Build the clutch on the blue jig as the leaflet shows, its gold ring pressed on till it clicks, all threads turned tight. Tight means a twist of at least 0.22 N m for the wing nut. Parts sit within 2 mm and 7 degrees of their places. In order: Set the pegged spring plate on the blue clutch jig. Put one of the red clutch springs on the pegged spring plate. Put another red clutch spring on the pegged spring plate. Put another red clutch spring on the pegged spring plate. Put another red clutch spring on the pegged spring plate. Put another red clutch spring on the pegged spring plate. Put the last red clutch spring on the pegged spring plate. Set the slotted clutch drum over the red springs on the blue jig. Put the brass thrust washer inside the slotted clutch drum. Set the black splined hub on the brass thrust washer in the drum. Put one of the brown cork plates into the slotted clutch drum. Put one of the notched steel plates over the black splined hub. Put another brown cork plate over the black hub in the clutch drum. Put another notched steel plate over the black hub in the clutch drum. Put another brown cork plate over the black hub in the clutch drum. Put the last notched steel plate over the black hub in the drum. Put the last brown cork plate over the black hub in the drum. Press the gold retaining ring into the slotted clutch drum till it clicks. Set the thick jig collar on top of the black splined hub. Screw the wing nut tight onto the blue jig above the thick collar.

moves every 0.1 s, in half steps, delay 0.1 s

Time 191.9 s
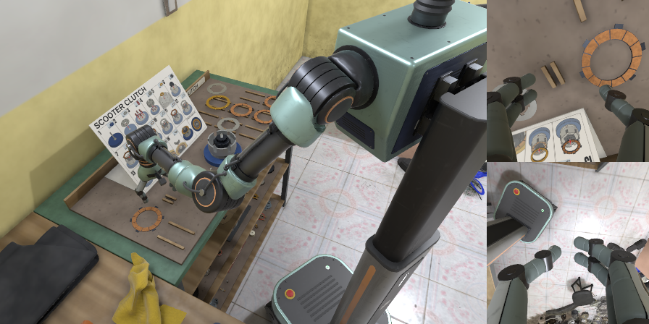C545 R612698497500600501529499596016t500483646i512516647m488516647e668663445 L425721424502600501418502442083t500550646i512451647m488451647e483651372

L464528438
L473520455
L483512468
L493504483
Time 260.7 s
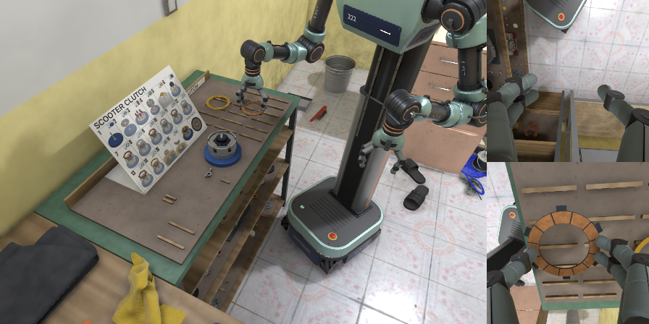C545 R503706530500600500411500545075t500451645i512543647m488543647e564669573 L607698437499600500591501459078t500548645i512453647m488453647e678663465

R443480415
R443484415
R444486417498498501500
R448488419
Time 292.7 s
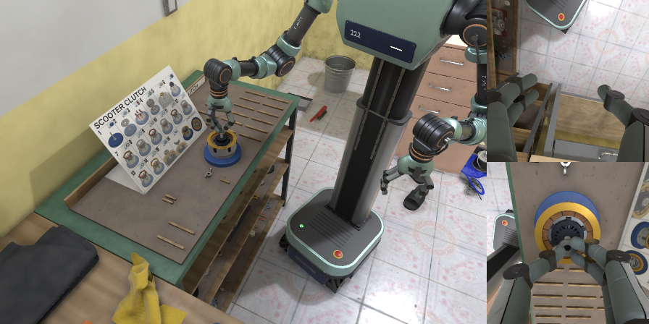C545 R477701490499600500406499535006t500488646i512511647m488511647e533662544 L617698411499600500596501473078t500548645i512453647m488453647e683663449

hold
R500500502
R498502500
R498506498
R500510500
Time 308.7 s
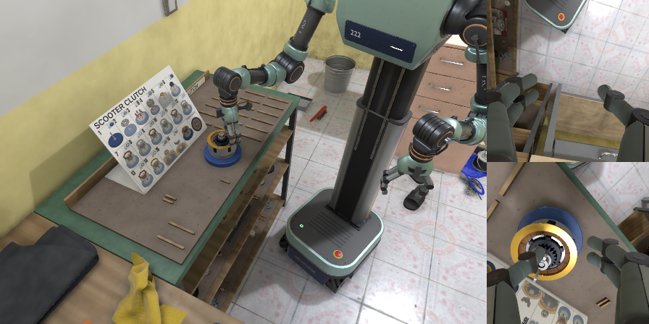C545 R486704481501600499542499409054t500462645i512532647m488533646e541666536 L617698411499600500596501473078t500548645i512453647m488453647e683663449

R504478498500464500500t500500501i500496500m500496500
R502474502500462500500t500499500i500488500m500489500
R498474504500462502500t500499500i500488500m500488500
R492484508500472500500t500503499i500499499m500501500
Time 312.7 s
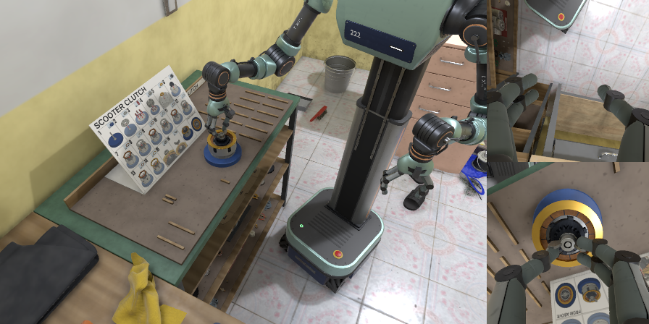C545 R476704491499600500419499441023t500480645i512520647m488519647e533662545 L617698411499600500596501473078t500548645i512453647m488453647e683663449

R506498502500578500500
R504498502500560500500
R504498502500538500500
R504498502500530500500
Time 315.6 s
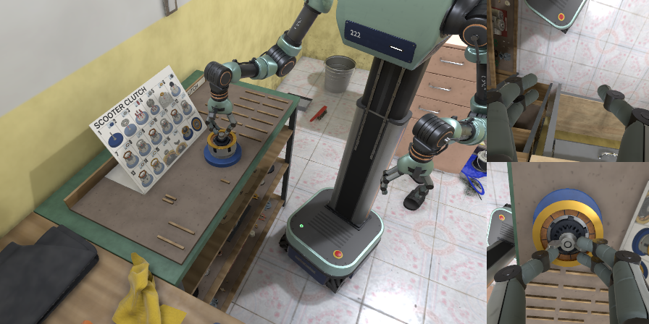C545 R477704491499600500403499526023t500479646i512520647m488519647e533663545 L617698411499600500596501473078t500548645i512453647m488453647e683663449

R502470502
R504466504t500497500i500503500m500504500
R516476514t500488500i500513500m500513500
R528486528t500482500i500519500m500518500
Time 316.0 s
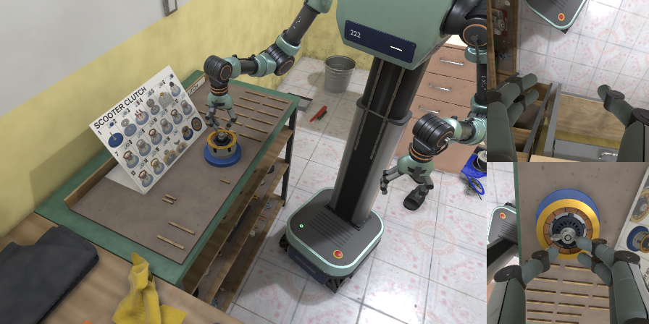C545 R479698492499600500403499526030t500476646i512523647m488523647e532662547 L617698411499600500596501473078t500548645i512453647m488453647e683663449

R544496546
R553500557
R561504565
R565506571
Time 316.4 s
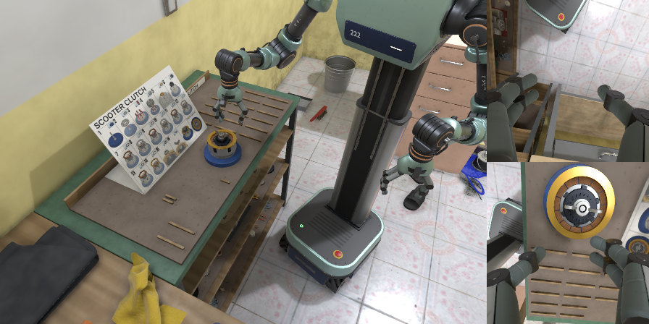C545 R490698504499600500403499526059t500462646i512537647m488537647e537660565 L617698411499600500596501473078t500548645i512453647m488453647e683663449

R563508569
R559510567
R555510561
R551508553
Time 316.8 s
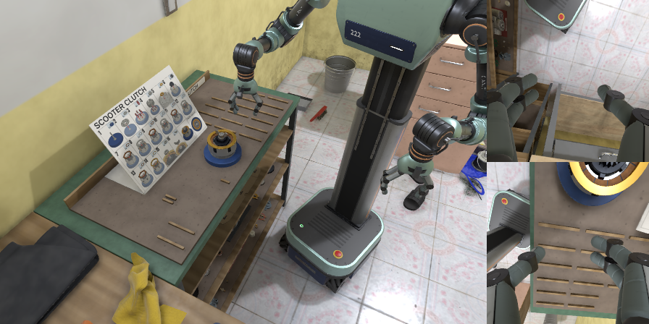C545 R503700518499600500403499526059t500461646i512538647m488538647e538648589 L617698411499600500596501473078t500548645i512453647m488453647e683663449

R542508540
R528504526
R516502514
hold
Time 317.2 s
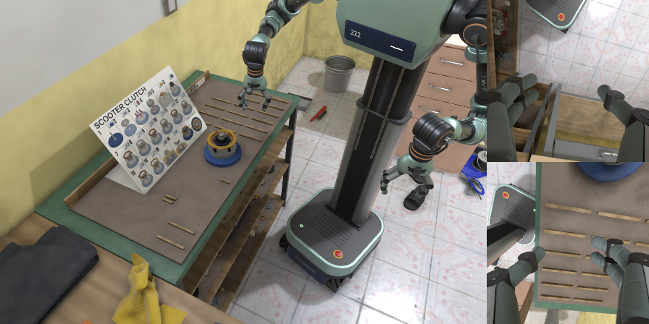C545 R509702524499600500403499526059t500461646i512538647m488538647e536637599 L617698411499600500596501473078t500548645i512453647m488453647e683663449

hold
hold
hold
hold
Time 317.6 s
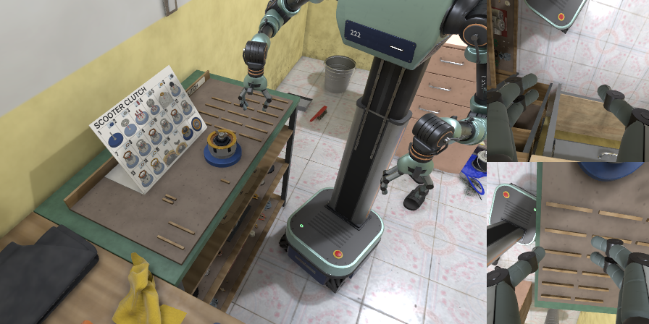C545 R509702524499600500403499526059t500461646i512538647m488538647e536637599 L617698411499600500596501473078t500548645i512453647m488453647e683663449

hold
hold
hold
hold
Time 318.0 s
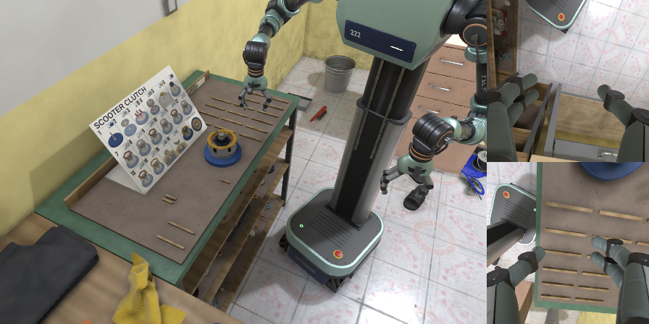C545 R509702524499600500403499526059t500461646i512538647m488538647e536637599 L617698411499600500596501473078t500548645i512453647m488453647e683663449

hold
hold
hold
hold
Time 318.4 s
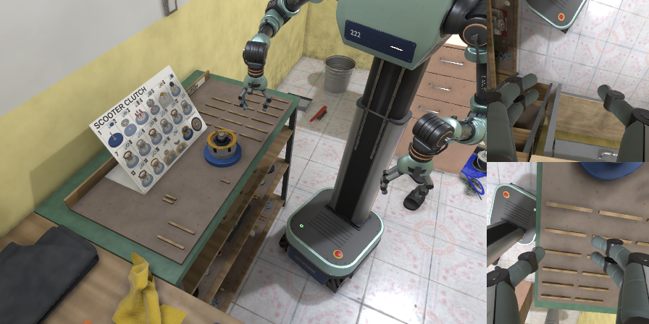C545 R509702524499600500403499526059t500461646i512538647m488538647e536637599 L617698411499600500596501473078t500548645i512453647m488453647e683663449

done
